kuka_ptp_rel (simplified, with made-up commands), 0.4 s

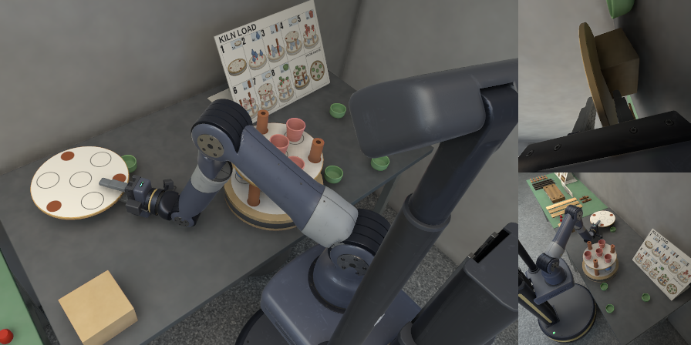R joints -28 66 92 -9 -69 93, 610 331 73, 80 59 0, 0 0 -100, 31. Torso joints 426. Base. Camera -151 501 974, 48 -44 -75, -61 -79 7

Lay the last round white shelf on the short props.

PTP_REL {A1 -0.18, A2 0.46, A3 -1.74, A4 0.11, A5 1.28, A6 0.14}
GRIP(21.0)
